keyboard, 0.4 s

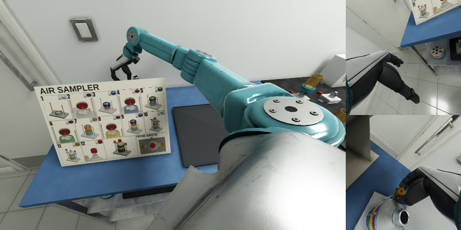R -239 360 571, 0 100 0, -100 0 5, 27, tips 15 26 125, 21 68 125, 4 68 125. L -353 468 -57, 5 100 -4, 79 -6 -61, 96, tips 15 12 123, 21 -106 124, 4 -106 125. Base. Head -53 46. Camera 1361, 0 72 70, 100 0 0

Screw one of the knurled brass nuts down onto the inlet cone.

R> e5 x22 thumb 0 6 0 index 0 -7 0 middle 0 -6 0
